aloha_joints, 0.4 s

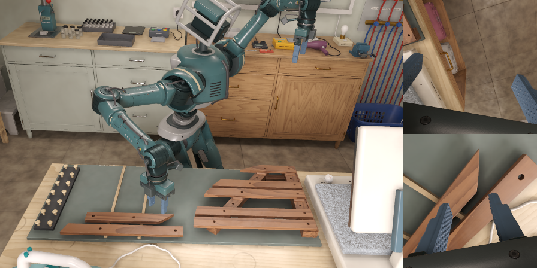R joints 70 118 -83 103 97 -77 83, 207 -607 96, 0 0 -100, 99 -15 0, 46. L joints 152 19 -122 75 -35 102 -135, 414 117 451, 1 0 -100, 0 100 0, 110. Torso joints 407. Base. Camera 708 -1306 952, -38 75 -55, 87 48 5
[2.651, 0.332, -2.130, 1.310, -0.603, 1.778, -2.359, 1.00, 1.220, 2.064, -1.454, 1.801, 1.690, -1.345, 1.455, 0.42, 0.407, 0.000, 0.000, 0.000]

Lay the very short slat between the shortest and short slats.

[2.650, 0.335, -2.132, 1.320, -0.604, 1.769, -2.356, 1.00, 1.255, 2.203, -1.617, 1.720, 1.720, -1.254, 1.790, 0.42, 0.410, 0.000, 0.000, 0.000]
